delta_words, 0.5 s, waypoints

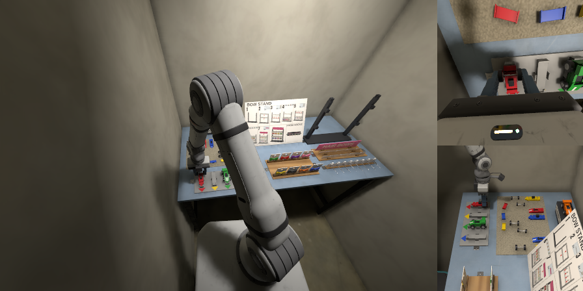R -103 715 442, 0 100 -1, 99 0 12, 43. Base. Head -3 48. Camera 1563, 0 74 67, 100 0 0

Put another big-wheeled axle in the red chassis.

R right 1 down 16 close 10
